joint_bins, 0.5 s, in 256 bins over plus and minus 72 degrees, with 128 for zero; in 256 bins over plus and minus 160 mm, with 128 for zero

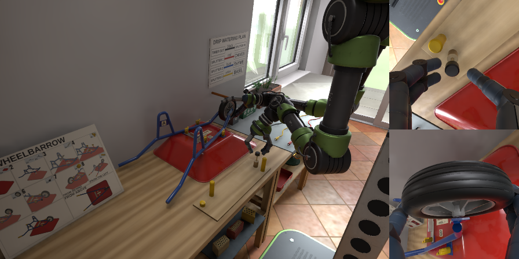R joints 4 1 83 -76 58 -131, 628 -91 181, 75 49 -45, -4 -64 -77, 126, tips 0 -70 145, 12 77 145, -12 75 146. L joints -43 -11 111 -40 -93 -101, 358 56 99, 0 0 -100, 77 64 0, 36, tips 0 27 145, 12 -26 147, -12 -26 146. Torso joints 717. Base. Camera -59 967 730, 58 -66 -48, -75 -66 1

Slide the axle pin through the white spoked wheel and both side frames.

128 128 128 128 128 128 229 128 127 128 128 127 128 128 128 128 128 128 128 129 129 128 56 128 125 128 128 132 128 128 132 128 128 128 128 128
